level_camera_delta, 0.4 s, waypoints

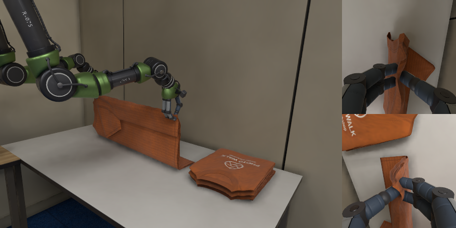R 22 255 1011, 15 98 15, -67 21 -71, 0, tips 0 -6 142, 12 9 144, -12 8 144. L -433 255 1436, 14 98 15, 67 -21 71, 0, tips 0 8 143, 12 -9 144, -12 -9 144. Base. Camera 510, 1 24 97, 100 -4 0

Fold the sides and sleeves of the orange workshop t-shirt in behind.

R479520477501500499500t500523485i500482491m500482491 L479520477501500500499t500476485i500520490m500519491
